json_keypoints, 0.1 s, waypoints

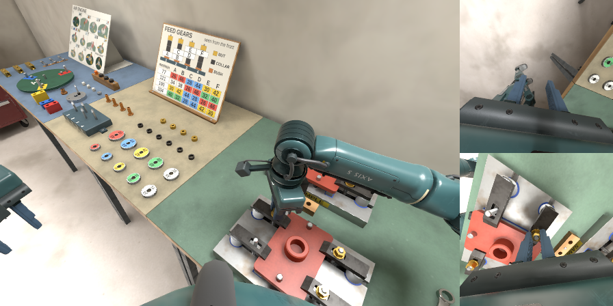R 393 -129 949, 0 0 -100, 100 5 0, 16. L 319 355 1032, 0 0 -100, 86 -52 1, 41. Base. Camera 111 -4 1407, 72 -4 -69, -5 -100 0
{"right": {"points": [392.4, -129.1, 1068.6, 374.6, -129.9, 948.6, 410.6, -128.3, 948.7]}, "left": {"points": [318.0, 355.8, 1152.4, 344.5, 339.8, 1032.5, 292.6, 371.1, 1032.2]}, "base": [0.0, 0.0, 0.000]}

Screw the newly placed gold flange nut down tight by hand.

{"right": {"points": [392.4, -129.1, 1068.6, 379.2, -131.2, 948.6, 405.9, -127.0, 948.6]}, "left": {"points": [319.1, 355.2, 1152.5, 345.7, 340.3, 1032.6, 293.5, 371.1, 1032.5]}, "base": [0.0, -0.2, 0.001]}
